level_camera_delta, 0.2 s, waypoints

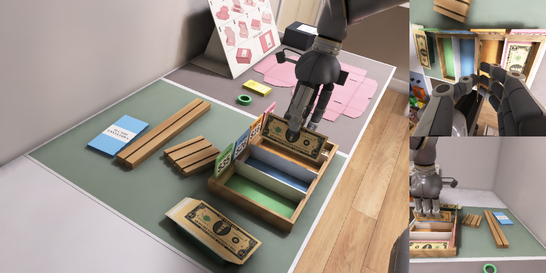R 266 477 702, -17 94 -28, 52 33 79, 0, tips 0 -10 175, 30 11 179, 0 12 178, -30 11 178. Camera 602, 6 60 79, 100 -10 0

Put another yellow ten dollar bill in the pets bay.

R499529498500500500500t500502499i500500500m500495498r500500500
